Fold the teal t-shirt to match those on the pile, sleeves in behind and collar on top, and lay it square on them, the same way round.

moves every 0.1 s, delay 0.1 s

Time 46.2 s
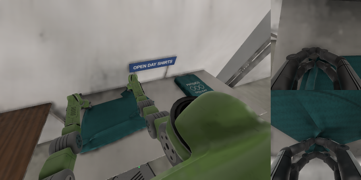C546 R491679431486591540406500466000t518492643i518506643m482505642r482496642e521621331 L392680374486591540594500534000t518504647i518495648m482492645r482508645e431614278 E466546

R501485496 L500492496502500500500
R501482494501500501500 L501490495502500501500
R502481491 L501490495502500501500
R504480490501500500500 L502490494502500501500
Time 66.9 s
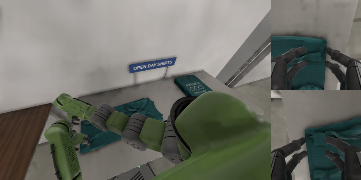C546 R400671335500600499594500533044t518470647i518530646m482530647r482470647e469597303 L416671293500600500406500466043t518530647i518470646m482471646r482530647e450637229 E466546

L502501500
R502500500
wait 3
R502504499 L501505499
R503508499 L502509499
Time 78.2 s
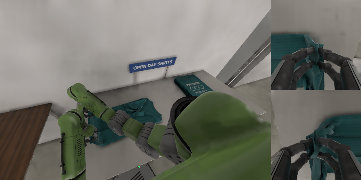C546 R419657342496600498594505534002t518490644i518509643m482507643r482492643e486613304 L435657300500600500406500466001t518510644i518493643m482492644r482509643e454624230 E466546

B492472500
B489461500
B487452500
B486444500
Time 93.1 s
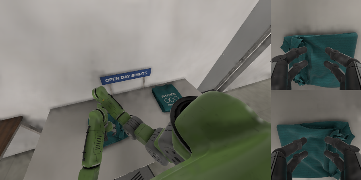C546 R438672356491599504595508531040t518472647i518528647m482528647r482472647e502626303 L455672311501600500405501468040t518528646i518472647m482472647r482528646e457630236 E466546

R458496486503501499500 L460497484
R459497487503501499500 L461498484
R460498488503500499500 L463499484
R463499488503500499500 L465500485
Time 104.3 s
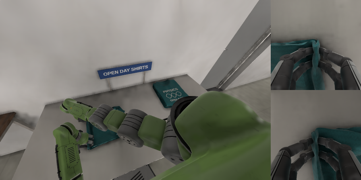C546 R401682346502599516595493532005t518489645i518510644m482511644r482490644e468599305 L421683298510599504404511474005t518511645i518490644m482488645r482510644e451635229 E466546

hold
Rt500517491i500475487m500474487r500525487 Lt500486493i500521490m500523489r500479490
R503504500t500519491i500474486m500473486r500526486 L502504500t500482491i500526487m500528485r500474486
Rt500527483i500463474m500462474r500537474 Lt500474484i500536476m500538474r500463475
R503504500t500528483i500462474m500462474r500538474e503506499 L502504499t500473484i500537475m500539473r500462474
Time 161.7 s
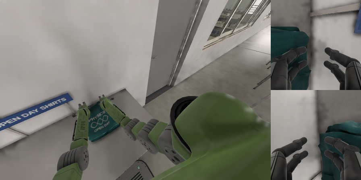C546 R422687398458563565534578447040t519472647i518528647m482529647r482472647e504636304 L382687375454563562462422551041t518528647i518471647m482472647r482528647e438628266 E466546

R500491499 L501490499
R502492498500501500500 L501492497
R505493498500502500500 L500494494500499500500
R508495498499503500500 L499494490499498499500
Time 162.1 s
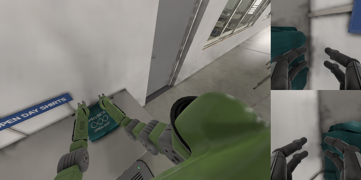C546 R422683397459563566533578447040t519472647i518528647m482529647r482472647e504636303 L382683374454563562462423551040t518528647i518472647m482472646r482528647e439628264 E466546

R512495498499503500500 L499495485499498499500
R516496498499503499500 L498495481499498500500
R521495497499503499500 L497496476499498500500
R524496497499503500500 L496496473500497499500
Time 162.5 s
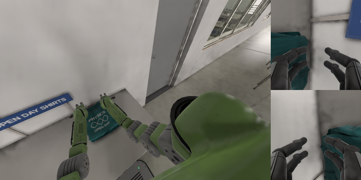C546 R428681397462564566532577444040t519472647i518528647m482529647r482472647e507638302 L381681368453565560460424551040t518528647i518472647m482472646r482528647e440631260 E466546

R526497497500503500500 L496497470
R528498497500503499500 L495497469499498500500
R529497498500502499500 L495498468499498500500
R529498498499502499500 L495499467499498499500
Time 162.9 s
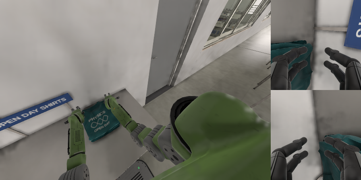C546 R439679396465565567530576442040t519472647i518528647m482529647r482472647e513642298 L379679355451565558458424550040t518528647i518472647m482472646r482528647e442635250 E466546

R528499498499502500500 L495499467499498499500
R527499498499502500500 L495499469
R526500497499502499500 L495500471499498500500
R524500498500502499500 L496500473
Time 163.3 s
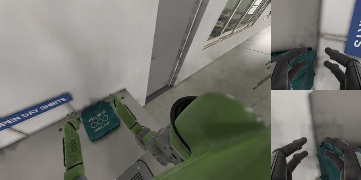C546 R451679396467566567529575440040t519472647i518528647m482529647r482472647e520645294 L377679342451567556456425550040t518528647i518472647m482472646r482528647e445638240 E466546

R522501498500502500500 L496500475
R517501498500502500500 L497501480500499500500
R509500499
L500501497
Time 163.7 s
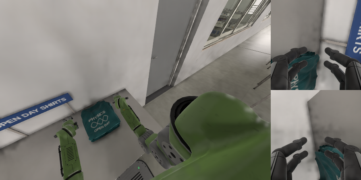C546 R459679395469567568527575439040t519472647i518528647m482529647r482472647e524646291 L375679333450567555455426549040t518528647i518472647m482472646r482528647e447640233 E466546

hold
hold
hold
R494501496500499500500 L504501505
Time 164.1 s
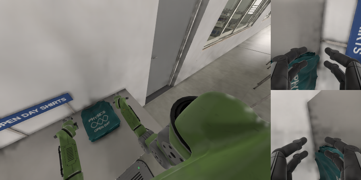C546 R459679395469567568527575439040t519472647i518528647m482529647r482472647e524646291 L375679332450567555455426549040t518528647i518472647m482472646r482528647e447640232 E466546

R487502494501498500500 L508502511501501500500
R481503493501497501500 L510503516501502501500
R478504492501497501500 L511504518501503501500
R475504491501496501500 L513504521501503501500
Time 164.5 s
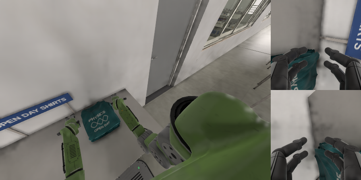C546 R453679393467566567529575441040t519472647i518528647m482529647r482472647e523646291 L378679338450566556456425549040t518528647i518472647m482472646r482528647e447640235 E466546

R472504490501496501500 L515504522501503501500
R472503490501496501500 L516503522501503501500
R473504490501496500500 L515503522501503501500
R474503490501496501500 L514504521501503501500
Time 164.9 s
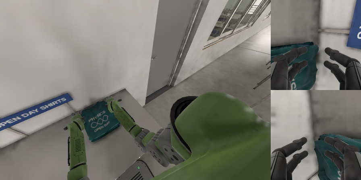C546 R441681389462564567531576444040t519472647i518528647m482529647r482472647e519645292 L384681348452565559459424550040t518528647i518472647m482472646r482528647e446639239 E466546

R477504491501496501500 L513504519502503500500
R480503493501497501500 L511503516
R484504494501497500500 L509503513501502501500
R491509496 L505509507
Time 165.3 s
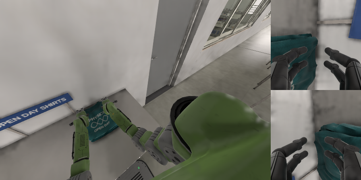C546 R431682386459563566534577446040t519472647i518528647m482529647r482472647e515644293 L389682356453563562461423550040t518528647i518472647m482472646r482528647e446638244 E466546

R498516498 L502516502
R501520498 L501520499
R501519499 L501519499
R500518499 L501518499
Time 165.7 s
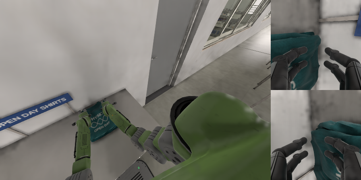C546 R429689385458563565534577447040t519472647i518528647m482529647r482472647e514644293 L390689357454563562463422551040t518528647i518472647m482472646r482528647e446639246 E466546

R501517499 L500516499
R501514499 L500515499
R501512499 L501513499
R501510499 L501509499
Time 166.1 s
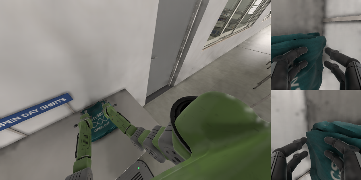C546 R429695385458563565534577447039t519472647i518528647m482529647r482472647e513643294 L390695357454563562463422550039t518528647i518472647m482472646r482528647e446639247 E466546

R501507499 L501506499
R501505499i500502500 L500505499i500499500
Li500498500
Ri500503500m500501500 Lm500498501
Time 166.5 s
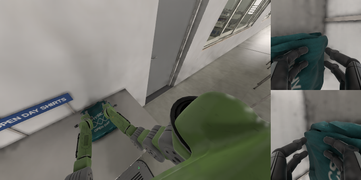C546 R429697386458563565534578447037t519472647i518526647m482527647r482472647e512643295 L389697358454563563463422550038t518528647i518474647m482473646r482528647e445639248 E466546

R501503500 L500502499i500497500
R501497500i500504500m500502500 L500496499i500496500
R501490500 L500489499
R501484499i500504500 L501483499m500498500
R499480499 L502480498i500499500m500499500
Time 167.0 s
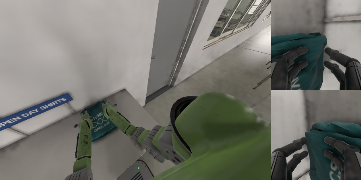C546 R429695386458564565535577447040t519472647i518528646m482528647r482472647e513643294 L390695357454563562462422551040t518528647i518472646m482472647r482528647e446639247 E466546

R489485497i500500501 L508485491i500501500
R478491495500499501500i500498500 L513491484m500501500
R473495494500498501500 L516496481
R472495494500498500500m500499500 L516496481
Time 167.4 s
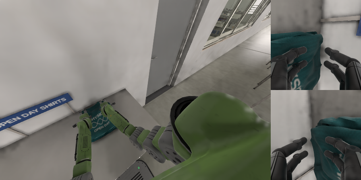C546 R425689385458563565534578447041t519472647i518529647m482528647r482472647e510642295 L392688354454563562463422551040t518528647i518471646m482471647r482528647e448640242 E466546

R472496495 L516496481
R474497495500498500500 L515498483
R485505496 L509506489
R495514498 L504515496
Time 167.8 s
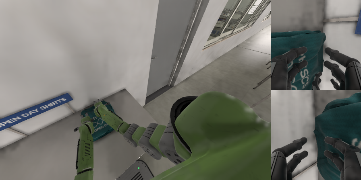C546 R413687383456563564536578448040t519472647i518528646m482528647r482472647e503638298 L399687346454563562463422550040t518528647i518472646m482472647r482528647e452642233 E466546

R500518500 L502518499
R501517500 L501517500
R502515499 L501515500
R501512499 L500512499
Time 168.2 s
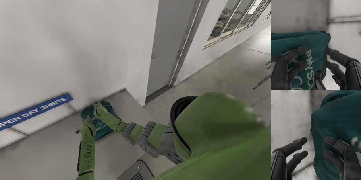C546 R411693382456563564536577448040t519472647i518528646m482528647r482472647e500637299 L400693345454563562463422551040t518528647i518472646m482472647r482528647e452643233 E466546

R501510499 L501509499
R501507499m500501500 L501507499
R501504499 L501505499
Rm500503501
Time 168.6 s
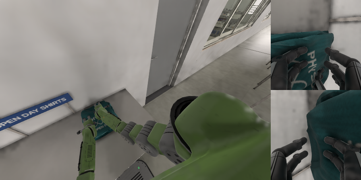C546 R411697383455563564536578448039t519472647i518527646m482526646r482472647e499636300 L400697345454563563463422550039t518528647i518473646m482473647r482528647e452644234 E466546

Lm500498500
R501502500m500504501 L500502500i500498501
R501496500i500502501 L500496500
R501489499m500505501 L500488499
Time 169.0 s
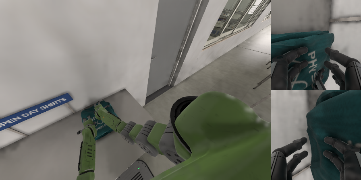C546 R411697383456563563536577448039t519472647i518527646m482526647r482472647e499636300 L400697345454563562463422551039t518528647i518473646m482473647r482528647e452644234 E466546

R501483499 L501483499i500498501m500498500
R501480499m500502500 L501481499i500499500m500499500
R501487499i500499500m500499500 L501487499i500500499
Rm500498499 Lm500501500
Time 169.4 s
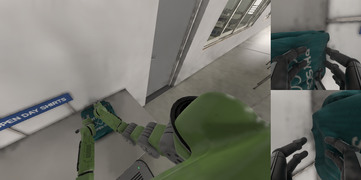C546 R411690382456563564536578448040t519472647i518529647m482530647r482472647e501637298 L400690345454563563463422550040t518528647i518471647m482471647r482528647e452643232 E466546

R500500500
hold
hold
hold
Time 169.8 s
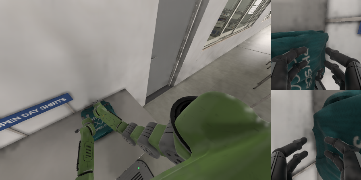C546 R411690383456563564536577448040t519472647i518528647m482528646r482472647e501637298 L400689345454563562463422551040t518528647i518472646m482472647r482528647e452643233 E466546

hold
hold
hold
R501501500
hold
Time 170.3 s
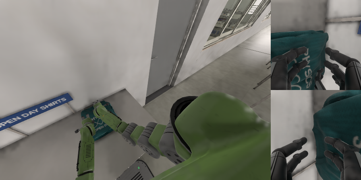C546 R411690383456563564536578448040t519472647i518528647m482528646r482472647e501637298 L400689345454563562463422550040t518528647i518472646m482472647r482528647e452643233 E466546

hold
R514499495500501500500 L501499512
R528497491 L502497525500501500500
R534497489500501500500 L503496531
R534497490 L503497530500501500500
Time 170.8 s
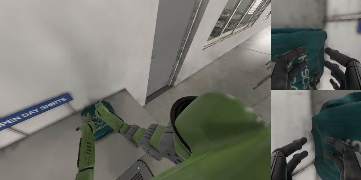C546 R417689381456563564536577448040t519472647i518528647m482528646r482472647e507640295 L400689351454563563463422551040t518528647i518472646m482472647r482528647e452642238 E466546

R533498491501501500500 L502496530500501500500
R533497490501502500500 L502496529500501500500
R532497490 L502496529500502500500
R530499490500501500500 L502499527
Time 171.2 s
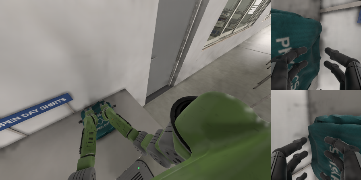C546 R431687377457563565535578447040t519472647i518528647m482528646r482472647e518646288 L401687364455563563464422551040t518528647i518472646m482472647r482528647e448638250 E466546

R519506494 L501506517
R507515497 L501514505
R501518499 L501518499
R499517499 L500517499
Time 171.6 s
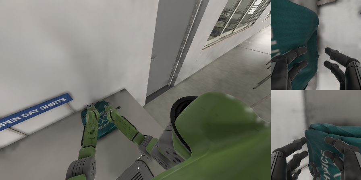C546 R439690374458563565534578447040t519472647i518528647m482528646r482472647e524648283 L401690371455563564464422552040t518528647i518472646m482472647r482528647e447635258 E466546

R500515499 L500515499
R500513499i500500499 L500512498
R501510499 L501509498
R501507499 L501507499i500500501
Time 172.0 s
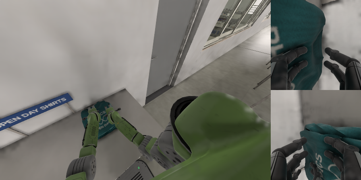C546 R439696374458563565534578447038t519472647i518527647m482528646r482472647e524648284 L401696371456563564464422552040t518528647i518472646m482472647r482528647e447635259 E466546

R501505499i500503501 L500505499m500499500
Ri500504501m500502501 Lm500498500
Ri500505501
R500503499m500503501 L500501500i500498501m500496501
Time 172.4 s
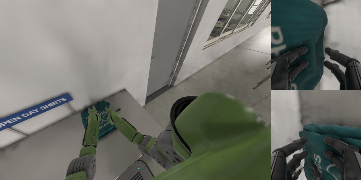C546 R439697375458563565534578447037t519472647i518525646m482526646r482472647e524648284 L401697372456563564464422552038t518528647i518474647m482474646r482528647e446635260 E466546

R500497499i500506501 L500495499i500497500
R501490499m500503501 L500489499m500496501
R501483499i500506501m500503501 L500483499m500497501
R500481499m500501500 L501481499i500499500m500499500
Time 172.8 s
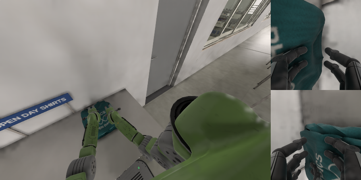C546 R439694374458563565534577447041t519472647i518529647m482528647r482472647e524648283 L401694371456563564464422552040t518528647i518471647m482471647r482528647e447635259 E466546

R500487499i500501500 L501486499i500501500m500501500
Ri500498500m500499500
Ri500497500m500499500
hold
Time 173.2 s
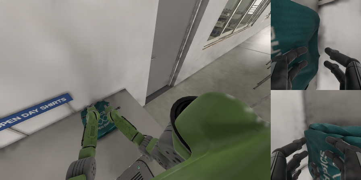C546 R439689374458563565534578447042t519472647i518530647m482529647r482472647e524648284 L401689371456563564464422552040t518528647i518472647m482471647r482528647e447635258 E466546

hold
hold
hold
hold
R502495499t500497500i500503500m500503500r500497500 L499495498t500503500i500497500m500497500r500503500
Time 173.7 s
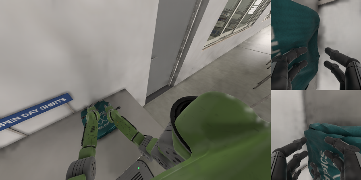C546 R439690374458563565534578447040t519472647i518529647m482528647r482472647e525648283 L401690371456563564464422552040t518528647i518472647m482472647r482528647e447635258 E466546

R503490500500501500500t500498500i500501500m500502500r500498500 L498490496500499500500i500498500m500498500r500502500
R504487500t500493500i500506500m500506500r500493500 L497486494t500507500i500493500m500494500r500506500
R505486500500501500500t500498500i500501500m500501500r500498500 L497486493500498500500t500502500i500498500m500498500r500502500
R506484500500501500500t500494500i500506500m500506500r500494500 L497484492t500506500i500494500m500494500r500506500
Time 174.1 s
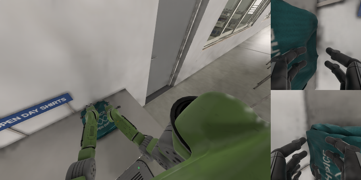C546 R440686374458563565534578447045t519469647i518531647m482531647r482469647e525648283 L400686370455563563464422552046t518531647i518469647m482469647r482531647e447635256 E466546

R506483501500502500500t500499500i500502500m500502500r500498500 L497483491500498500500t500502500i500498500m500498500r500503500
R507484501t500493500i500507500m500507500r500493500 L495484489500498500500t500507500i500493500m500493500r500508500
R508485501500501500500t500498500i500502500m500502500r500498500 L494485487500498500500t500502500i500498500m500498500r500502500
R509487500500502500500t500494500i500507500m500507500r500494500 L494487485500498500500t500506500i500493500m500493500r500507500
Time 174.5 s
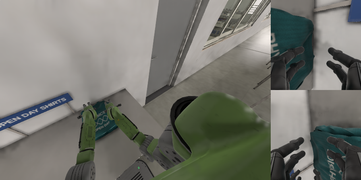C546 R443679375459563566533578446055t519464647i518535647m482535647r482465647e526648283 L399679367453563562462422550056t518536647i518464647m482464647r482536647e448635253 E466546

R510488501t500498500i500502500m500502500r500498500 L494488484500498500500t500502500i500497500m500497500r500502500
R512489501500502499500t500493500i500507500m500507500r500493500 L494489482t500507500i500492500m500492500r500507500
R514489501t500498500i500502500m500502500r500497500 L493489479499498499500t500502500i500497500m500497500r500502500
R514489501499502500500t500494500i500507500m500507500r500493500 L493489476t500507500i500493500m500493500r500507500
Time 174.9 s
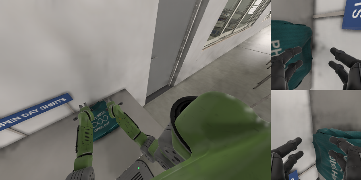C546 R447673376461563567532577445065t519459647i518540647m482540647r482460647e527647282 L396673360452563561461423550067t518542647i518459647m482459647r482541647e448636248 E466546

R515490501499502500500t500498500i500503500m500503500r500497500 L493490475t500503500i500497500m500497500r500503500
R517490501t500493500i500508500m500508500r500492500 L492491472499498500500t500507500i500492500m500492500r500508500
R517490501500502499500t500497499i500503499m500503499r500497499 L492491470t500502500i500497500m500497500r500503500
R518492501499502499500t500493499i500508499m500508499r500493499 L492491469499498500500t500507500i500493500m500493500r500508500
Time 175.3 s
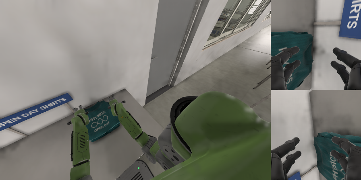C546 R454668377463564567531577444076t519454647i518546647m482546647r482454647e529647281 L393668349452564559459424550079t518548647i518453647m482453647r482547647e449638240 E466546

R519492501499502500500t500489500i500511500m500511500r500489500 L492492468t500511500i500489500m500489500r500511500
R520493501499502500500t500484500i500516500m500516500r500484500 L492494467499498499500t500516499i500484499m500484499r500516499
R520494501t500482500i500517500m500517500r500483500 L492495466t500518499i500483499m500482499r500517499
R519495501500502499500t500485500i500516500m500516500r500485500 L492495466t500512500i500486499m500486499r500515499
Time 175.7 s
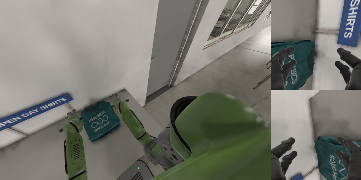C546 R462665378465565567530576442102t519441647i518558647m482558647r482441647e532647280 L389665336451566557457424550104t518560647i518440647m482440647r482559647e451639231 E466546

R519497500t500492500r500490500 L493496466499499500500t500507501i500491500r500509500
R519497500t500497500i500504500m500504500e504503496 L493497467499498500500t500503500m500497500
R519498500499501500500e504503498 L493498468e509497482
R518499501499502500500 L494499470
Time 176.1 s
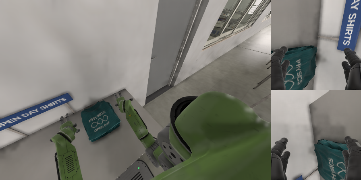C546 R470663378467566567529575441126t519426647i518575647m482575647r482426646e534647278 L386662322450566556456425550126t518574647i518426646m482426646r482574646e454639221 E466546

R515498501 L495499473500499500500
R514501500500501499500 L495501475
R512500500500501499500 L495501478499499499500
R508500499 L497501486
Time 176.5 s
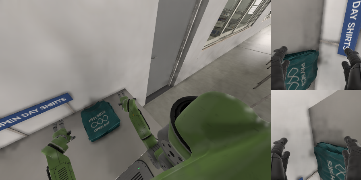C546 R476662379468567567528575440126t519426647i518574647m482574647r482426647e536648276 L383662310450566556455425549126t518574646i518426647m482426646r482574647e458638214 E466546

L500500495500499500500
hold
R500501500
L500501500
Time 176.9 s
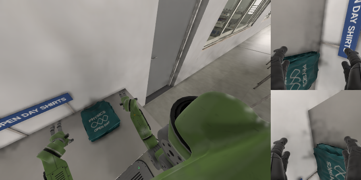C546 R478662379469567568528574439126t519426647i518574647m482574647r482426647e536648276 L382662307450567555454426549126t518574646i518426647m482426646r482574647e460638213 E466546

R501501499
hold
hold
hold
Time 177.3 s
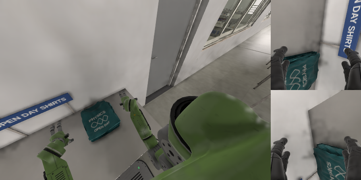C546 R478662379469567568528574439126t519426647i518574647m482574647r482426647e536648275 L382662307450567554454426549126t518574646i518426647m482426646r482574647e459638213 E466546

hold
hold
hold
hold
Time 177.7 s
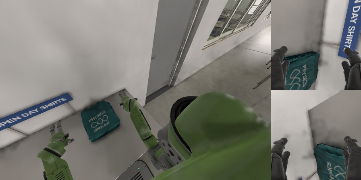C546 R478662379469567568528574439126t519426647i518574647m482574647r482426647e536648276 L382662307450567554454426549126t518574646i518426647m482426646r482574647e459638213 E466546

hold
